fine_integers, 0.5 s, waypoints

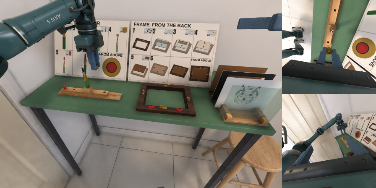R 402 -157 342, 10 99 -7, 98 -11 -18, 110. L 577 259 151, -1 0 -100, 100 -4 -1, 19. Base. Camera 115 12 387, 78 11 -61, 14 -99 0
40221,-15741,34217,-14153,-10584,-11174,11000,57694,25935,15148,-22676,-21712,105,1870,0,0,0

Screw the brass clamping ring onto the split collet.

40229,-15743,34226,-14156,-10583,-11173,11000,57865,30440,17305,-19324,-24723,103,0,-1,1,0
